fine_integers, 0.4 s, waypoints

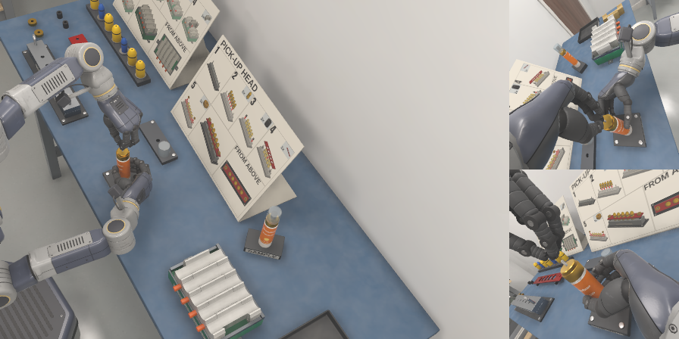R 478 -89 939, 6 95 -29, 100 -6 0, 29, tips 15 26 124, 21 69 125, 4 70 125, -12 68 122, -28 67 109. L 478 -84 1041, 0 0 -100, -30 95 0, 6, tips 15 -35 124, 24 -56 126, 6 -55 125, -10 -42 56, -22 -42 51. Base. Camera 57 -897 2268, 44 38 -82, 78 -60 14
47813,-8859,93875,-14767,-13909,-10964,2877,1514,2572,12395,2084,6905,12479,416,6993,12507,-1191,6777,12164,-2761,6742,10874,47847,-8422,104148,-4813,31016,-6,586,1494,-3477,12391,2380,-5638,12562,600,-5486,12497,-999,-4229,5601,-2195,-4227,5096,0,0,0

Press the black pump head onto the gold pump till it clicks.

47819,-8918,93883,-14777,-13880,-10956,1377,1717,4546,11803,2107,6077,12298,437,6378,12309,-1161,6373,12067,-2753,6727,10872,47985,-8474,102939,-4800,31027,-9,0,1701,-5599,11601,2095,-4332,12060,532,-4592,11976,-1048,-4181,5661,-2159,-4228,5082,-2,-4,-5
